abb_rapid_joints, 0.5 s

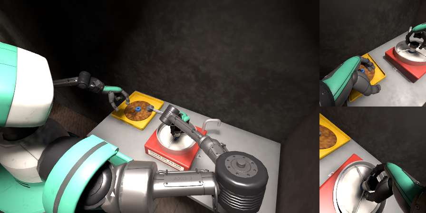R joints 111 67 -123 127 47 -59 76, 451 -221 155, 0 -2 -100, 100 -2 0, 55, tips 15 12 124, 24 81 125, 6 82 125, -10 39 64, -22 40 58. L joints 55 63 -59 129 61 -56 58, 417 81 206, -11 -40 -91, -97 25 0, 51, tips 15 -14 125, 23 -80 126, 7 -80 125, -10 -40 66, -21 -39 60. Torso joints 323. Base. Camera -40 -416 804, 63 37 -69, 48 -87 -2
T_ROB_R: MoveAbsJ [110.7,67.3,-123.3,127.0,47.5,-58.7,75.5], vmax, fine, tool0;
T_ROB_R: g_MoveTo 54.5;
T_ROB_R: Set_thumb [14.8,12.0,124.4];
T_ROB_R: Set_index [23.9,81.2,125.4];
T_ROB_R: Set_middle [6.2,81.8,125.5];
T_ROB_R: Set_ring [-9.8,39.1,63.8];
T_ROB_R: Set_little [-21.7,39.8,58.2];
T_ROB_L: MoveAbsJ [55.0,63.0,-58.9,129.4,60.9,-56.3,58.1], vmax, fine, tool0;
T_ROB_L: g_MoveTo 51.2;
T_ROB_L: Set_thumb [15.2,-13.8,124.7];
T_ROB_L: Set_index [23.5,-79.7,125.7];
T_ROB_L: Set_middle [6.7,-80.2,125.4];
T_ROB_L: Set_ring [-9.7,-40.0,66.0];
T_ROB_L: Set_little [-21.1,-38.8,59.9];
Set_torso [323.4];
Set_base [0.0,0.0,0.0];

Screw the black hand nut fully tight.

T_ROB_R: MoveAbsJ [111.9,73.4,-124.1,116.8,88.9,-36.6,-2.9], vmax, fine, tool0;
T_ROB_R: g_MoveTo 54.6;
T_ROB_R: Set_thumb [14.8,12.1,124.5];
T_ROB_R: Set_index [23.9,80.9,125.4];
T_ROB_R: Set_middle [6.4,81.7,125.4];
T_ROB_R: Set_ring [-9.9,39.9,65.2];
T_ROB_R: Set_little [-21.0,39.5,59.2];
T_ROB_L: MoveAbsJ [55.1,62.9,-58.9,129.3,60.9,-56.4,58.0], vmax, fine, tool0;
T_ROB_L: g_MoveTo 51.5;
T_ROB_L: Set_thumb [15.2,-13.6,124.7];
T_ROB_L: Set_index [23.5,-79.9,125.7];
T_ROB_L: Set_middle [6.6,-80.3,125.4];
T_ROB_L: Set_ring [-9.7,-39.9,65.9];
T_ROB_L: Set_little [-20.9,-38.8,59.8];
Set_base [-0.1,0.0,0.0];
